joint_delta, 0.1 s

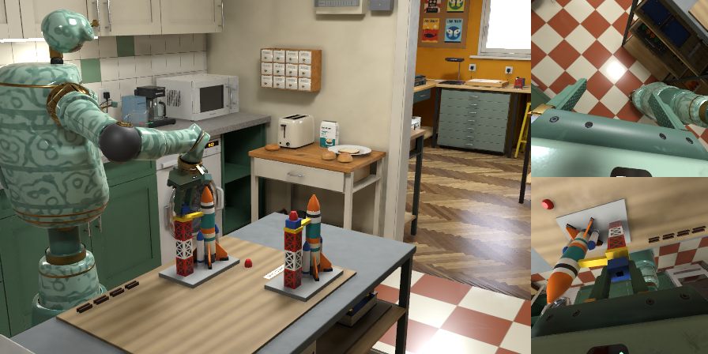R joints 45 81 -58 124 119 -94 -52, 301 -334 233, -12 22 -97, -88 -48 0, 31. L joints -53 48 58 132 109 -88 0, 264 443 271, 43 -25 -87, -51 -86 0, 110. Torso joints 464. Base. Camera -153 -1830 759, 42 87 -27, 90 -43 0

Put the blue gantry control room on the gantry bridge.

R495498498497492507495469 B500500500
